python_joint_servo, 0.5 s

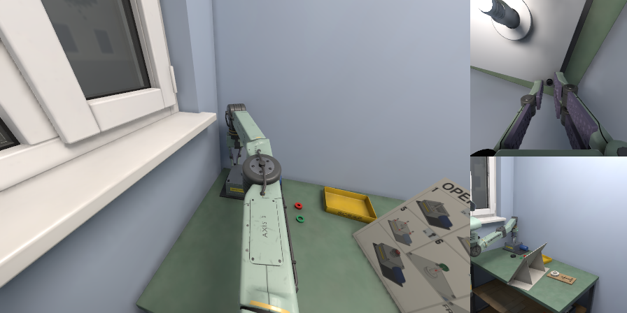R joints -5 102 -90 28 -84 100 -169, 891 231 101, 1 2 -100, -38 93 2, 16. Torso joints 602. Base. Camera 242 27 535, 82 26 -51, 30 -95 0
arm.servo_j([-0.079, 1.783, -1.566, 0.487, -1.460, 1.740, -2.952])
arm.gripper.move(0.016)
torso.move(0.602)
base.move(0.000, 0.000, 0.000)

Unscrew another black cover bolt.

arm.servo_j([-0.059, 1.785, -1.572, 0.512, -1.446, 1.738, -2.177])
